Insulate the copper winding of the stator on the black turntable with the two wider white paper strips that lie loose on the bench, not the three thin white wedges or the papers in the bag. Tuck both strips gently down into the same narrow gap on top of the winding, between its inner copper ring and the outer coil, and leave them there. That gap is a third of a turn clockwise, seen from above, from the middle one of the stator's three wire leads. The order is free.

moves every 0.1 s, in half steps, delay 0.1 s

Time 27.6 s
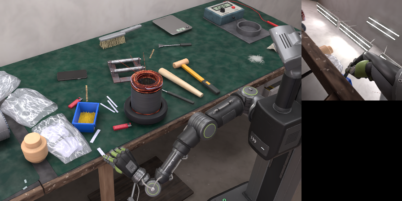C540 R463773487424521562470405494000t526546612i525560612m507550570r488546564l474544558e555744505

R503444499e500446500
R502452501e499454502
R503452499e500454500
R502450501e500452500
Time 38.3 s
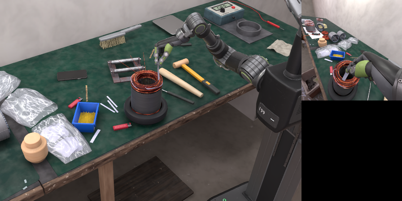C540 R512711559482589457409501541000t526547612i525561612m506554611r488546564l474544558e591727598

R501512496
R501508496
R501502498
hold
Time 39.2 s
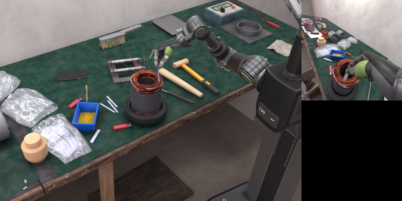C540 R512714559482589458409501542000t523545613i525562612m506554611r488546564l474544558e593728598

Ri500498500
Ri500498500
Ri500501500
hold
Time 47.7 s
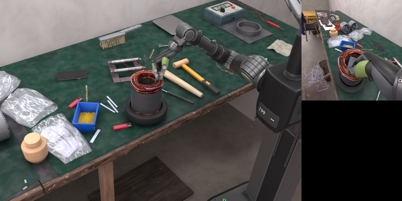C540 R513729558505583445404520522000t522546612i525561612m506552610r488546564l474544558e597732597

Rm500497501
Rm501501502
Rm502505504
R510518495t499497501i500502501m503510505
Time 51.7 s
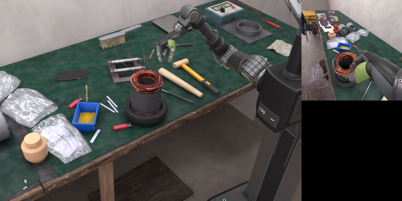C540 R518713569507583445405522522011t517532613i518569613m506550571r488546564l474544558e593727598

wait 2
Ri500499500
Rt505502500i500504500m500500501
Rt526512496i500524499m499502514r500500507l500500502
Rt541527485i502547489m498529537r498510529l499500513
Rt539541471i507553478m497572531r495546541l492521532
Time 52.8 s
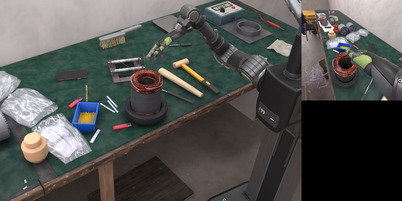C540 R518713569507583445405522521029t564584577i526627593m504631599r482617600l461592591e594726599

Rt494504498i502503496l500506494
R496500481506500502500t496503498
R491500456512500502500t498502499i500501499l500501499
R483500425518502503500i500503496
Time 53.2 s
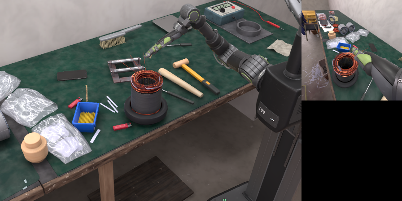C540 R518713568507584446405522522025t554593570i528628591m505641591r481632588l459613577e593726599

R476498399523502502500
R471498384529502502500
R471500380531502503500
R471500378530502505500
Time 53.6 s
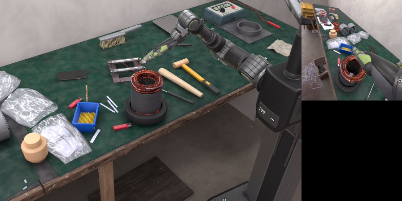C540 R513713551505591459405517526025t555594569i528629590m505640591r481633588l459613577e586717599

R471502378528502504500
R471500380528502504500
R471502380530502505500
R465510382530502505500
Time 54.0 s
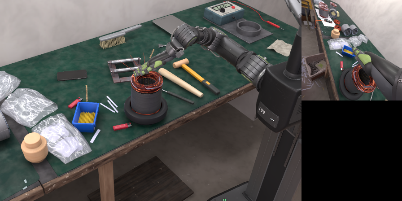C540 R507714529503598478405509530025t555594569i528629590m505640591r481633588l459613577e570700592

R460524391528504504500
R450548411523510502500
R445572436515514501500
R441590465508514501500
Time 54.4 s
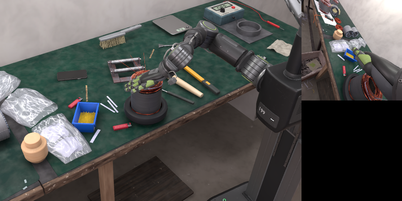C540 R499719508501600498406501534025t555594569i528629590m505640591r481633588l459613577e555685573

R439596486504516501500e471524453
R439600496502516501500
R441602499500516500500
R440602501499516502500
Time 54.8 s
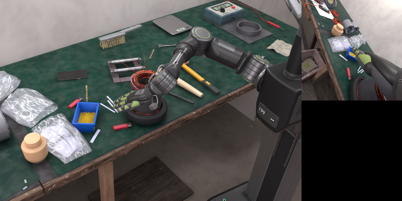C540 R487737504501600502410500544025t555594569i528629590m505640591r481633588l459613577e549688561

R442598500499518502500
R446592501502516501500
R452580501502514501500e487544448
R461562500499510502500
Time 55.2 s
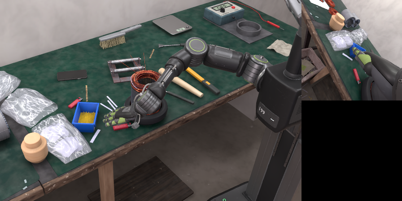C540 R476757503502600503415500553025t555594569i528629590m505640591r481633588l459613577e545694550

R471546502499508502500
R484524503
R495510502
hold
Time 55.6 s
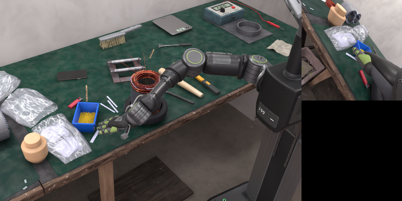C540 R469767504502600503419500558025t555594569i528629590m505640591r481633588l459613577e544700543

hold
R502498501
hold
R502498501
hold
R504496501
hold
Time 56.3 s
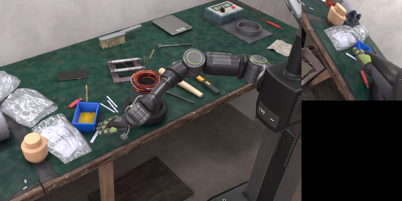C540 R469767504502600503419500558025t555594569i528629590m505640591r481633588l459613577e544700543

hold
hold
R493518506
R484538513
R480556520
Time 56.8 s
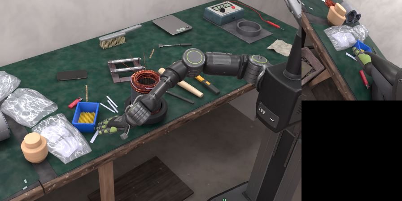C540 R469768504501600503419499558025t555594569i528629590m505640591r481633588l459613577e543701543

R478556519498500499500
R484550513
R491538507
R499520502
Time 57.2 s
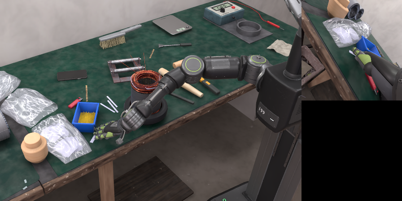C540 R464779508503600502419501558025t555594569i528629590m505640591r481633588l459613577e543707539

R502506501
hold
hold
R503500499
R503502499
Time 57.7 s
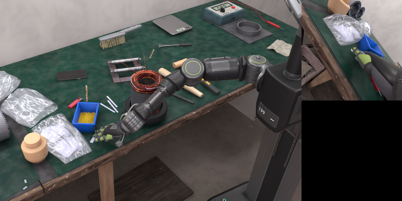C540 R464782508502600502418500558025t555594569i528629590m505640591r481633588l459613577e544708538

R502504501
R502504501
R502506501
R502498501i500503496
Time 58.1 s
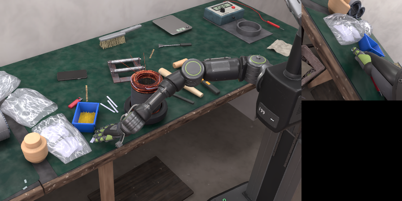C540 R464783508502600502418500558025t555594569i528629590m505641591r481633588l459613577e544709538

hold
Ri501503496m500499501
Ri500501499
R503498499
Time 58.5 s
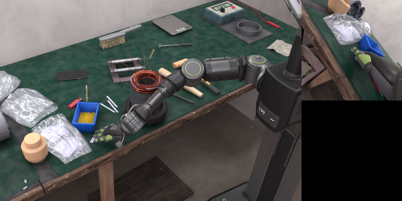C540 R464783508502600503418500558025t555594569i528630589m505641591r481633588l459613577e544708538

hold
Ri500501499
R503500499i500501498m500499501
R503502499
R503504499
Ri500500499m500498501
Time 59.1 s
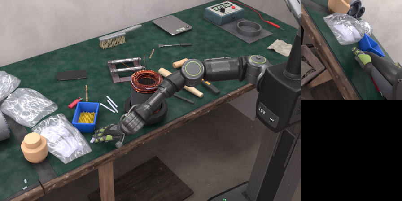C540 R464783508502600502419500558025t554594569i528630589m505641590r481633588l459613577e544709538

R503504499m500498502
Ri501501498
Ri501502497m500498503
Ri501502496m500497503
hold
Ri501503494m500497504
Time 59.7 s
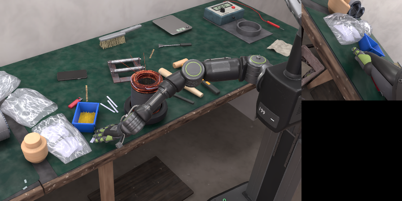C540 R464783508501600503419499558026t554594569i528630589m505641589r481633588l459613577e544709538

Ri501504494
R507502498499494497500i501503495m500496505
R518502498499484497500i500502497
R527502497499474497500i500501498m501495505
R532504495498470499500m502495506
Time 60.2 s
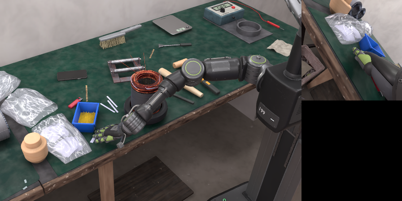C540 R465783508501600503416499555027t554594569i529632587m504642589r481633588l459613577e543708540

R533502493498468499500i500501498m502494507
R533502493499468497500
R530504494499468497500i500501498m503493507
R529504496499468497500m503493507
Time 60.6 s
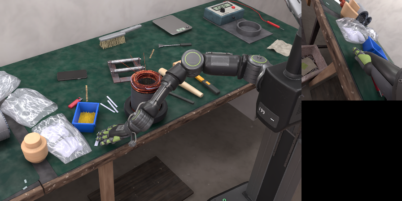C540 R470783508500600503407499537026t554594569i529631588m504642589r481633588l459613577e544704549

R529504496499468497500i500501498m503493508
R529504496500468496500m503493507
R527504495500468496500m504493508
R526504495500468496500m504492508
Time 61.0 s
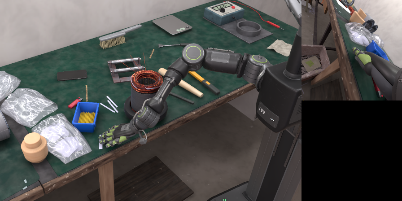C540 R475783508499600503402499518026t554594569i528631588m503642589r481633588l459613577e545702556

R525506497499468497500
R523506496499468497500i501502496m505492509
R523506496500468496500
R520506497501466496500i500502497
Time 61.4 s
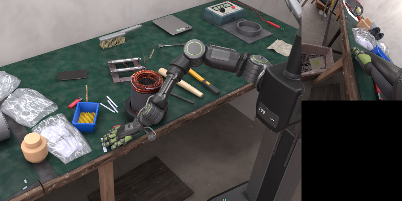C540 R478783508498600503400498498025t554594569i528630589m503641590r481633588l459613577e547701562

R520506497501466496500i500501498m506492509
R519506496500466496500m506491509
R519506496500466494500i500502497
R518508498501466496500m507493507
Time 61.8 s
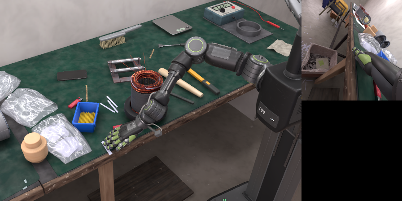C540 R481783508497600503402498479025t554594569i528630589m503641591r481633588l459613577e549700567

R517508496501472496500m507492508
hold
Rm508492508
hold
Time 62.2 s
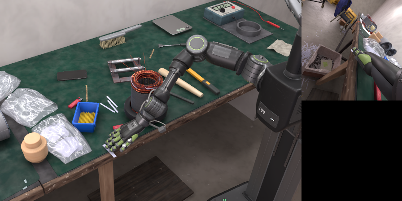C540 R482783508497600502407498463025t554594569i528630589m504640591r481633588l459613577e551700570

R508508497502496494500i500501498
hold
Ri500502497
Rm508492507
R509508493
R512508490
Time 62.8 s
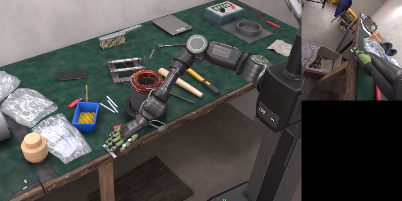C540 R482783508497600502407498463025t554594569i528630589m504640591r481633588l459613577e551700570

hold
Rm507491508
hold
Rm506492508
hold
R503498499501500498500
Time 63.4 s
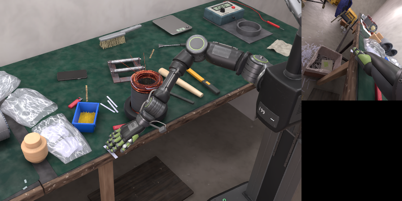C540 R483783507497600502407498463025t554594569i528630589m506640591r481633588l459613577e550700570

R505496498501498496500
R508494497502496494500
R510488497m502495505
R510478495501500496500m501496504
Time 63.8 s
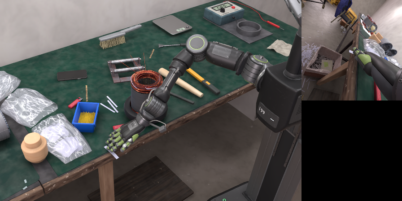C540 R483782507498600502407499463023t554594569i528630589m509637594r481633588l459613577e551699570

R512466490501508498500m499498502
R518460481500518500500m497504496
R526466471500528500500m496506494
R531474463500536500500m496506494
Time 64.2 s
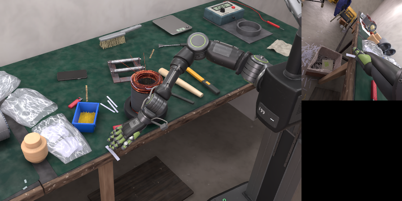C540 R485777505499600502405500467022t554594569i528630589m509634597r481633588l459613577e551697571

R531478458498540499500i500501498
R528480459498540499500i501502498
R527480461499540497500i501502497
R527480461499540497500i500502498
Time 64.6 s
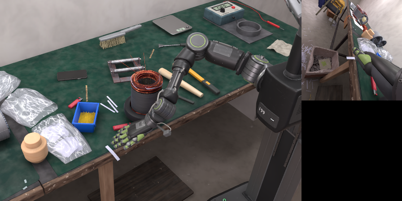C540 R491772498500600501400500492025t554594569i528630589m505640591r481633588l459613577e549695565

R523480462500540500500i500502498
R520480463500540500500e487496444
R518480464498540499500i500502498e489500444
R515480465498540499500e492502448
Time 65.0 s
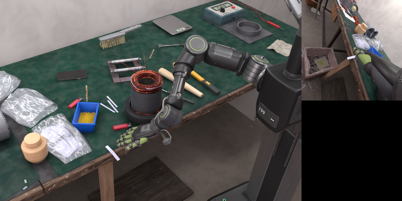C540 R495769490501600501402501520026t554594569i528632587m505640591r481633588l459613577e546693554

R513480466498538499500e494498442
R510484474501530498500e497498452
R508490486500516500500i500499501
R504496495
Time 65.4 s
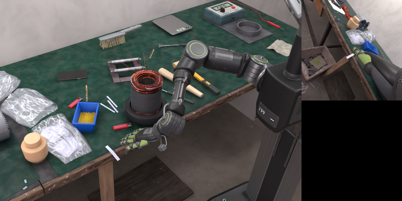C540 R497765484502600499410502544026t554594569i529633585m505640591r481633588l459613577e545692544

Ri500499501
hold
R503498499
Rt506496502i498497504m500495504r501499500
Rt517476515i494488512m499469518r501484512l500495505
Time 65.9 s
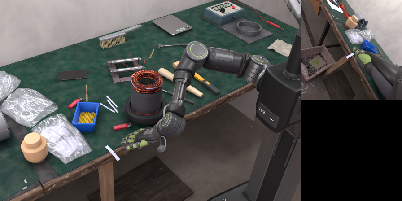C540 R497765484502600499411502546026t554594569i528632587m505640591r481633588l459613577e545692543

Rt513452531i491477518m500430511r503444517l504469516
Rt488431541i492477516m501421482r505421491l512440504
Rt449424532i494479511m502443465r506434464l514439479
Rt450447517r503468460l507462467
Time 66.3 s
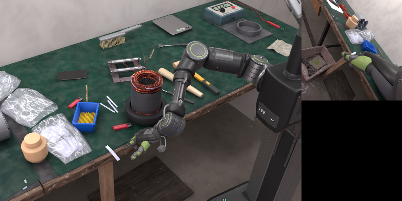C540 R497765484502600499411502546024t568553597i520612603m505573604r485578604l467582592e545692543

Rt466470502
Rt487488498m500498494
Rt494495498m500499496l502500497
R503506499m500500497l501500498e500510500
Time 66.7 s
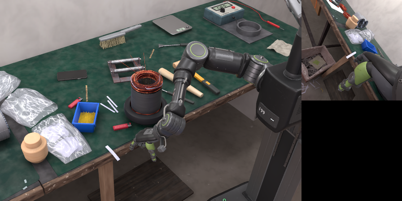C540 R497765484502600499411502546059t520500614i517600609m506550574r488547564l473544560e545692543

R503520499e500524500
R503538499e500540500
R503552499e500550500
R503560499e499554497
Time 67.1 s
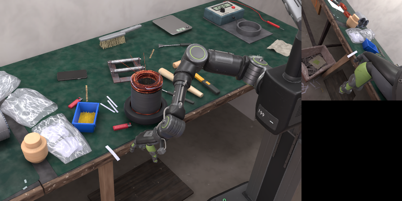C540 R497769484502600499411502546060t517499613i517600609m506550571r488546564l474544558e545696543

R502556501e499552497
R502546501e500548500
R503544499e500548500
R503540499e500546500
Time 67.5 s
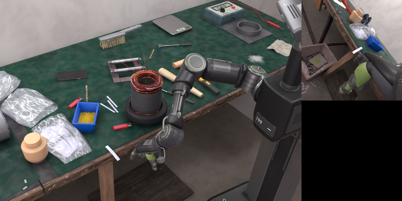C540 R497780484502600499411502546060t516498613i517600609m506550571r488546564l474544558e544706543

R503530499e501540503
hold
hold
hold
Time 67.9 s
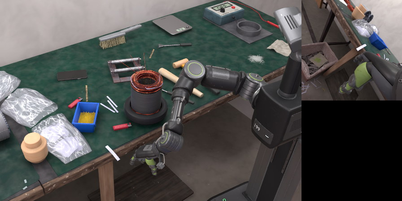C540 R497786484502600499411502546060t516498613i517600609m506550571r488546564l474544558e545714543

hold
hold
R496498499508498512500t500502500
R493494497517498523500t500507500i500494502
